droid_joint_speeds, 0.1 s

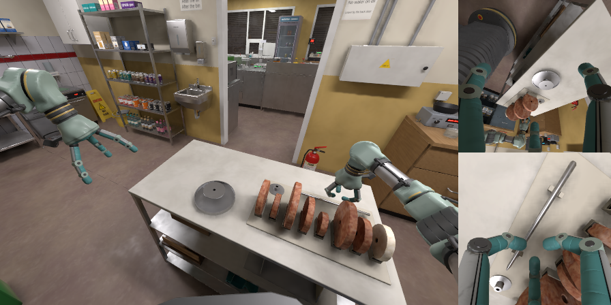R joints 61 51 -51 63 101 -112 -110, 566 -494 90, 6 -3 -100, -88 47 -7, 29, tips 0 -22 133, 19 11 133, -19 11 133. L joints 109 53 -98 70 -99 115 22, 546 350 332, -1 -37 -93, 76 60 -25, 142, tips 0 82 147, 71 -41 147, -71 -41 147. Torso joints 436. Base. Camera 115 -5 649, 82 -4 -57, -5 -100 0

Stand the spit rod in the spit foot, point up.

[0.00, 0.00, 0.00, -0.01, -0.01, 0.01, -0.01, 0.80, 0.000, 0.000, 0.000, 0.000, 0.000, 0.000, 0.000, 0.000, 0.000, 0.00, 0.00, 0.00, 0.00, 0.00, 0.00, 0.00, 0.00, 0.000, 0.000, 0.000, 0.000, 0.000, 0.000, 0.000, 0.000, 0.000, 0.000, 0.000, 0.000, 0.00]
